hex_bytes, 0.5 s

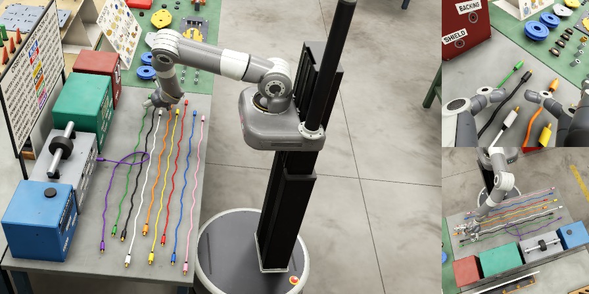R -174 1440 1866, -31 69 66, 83 -15 54, 32, tips 0 -29 158, 30 125 157, 0 27 160, -30 124 157. Base. Camera 1490, 6 67 74, 100 -9 0

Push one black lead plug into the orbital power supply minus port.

83D9379727446ED8FBCA7800800800800800800800800800800800800800800800
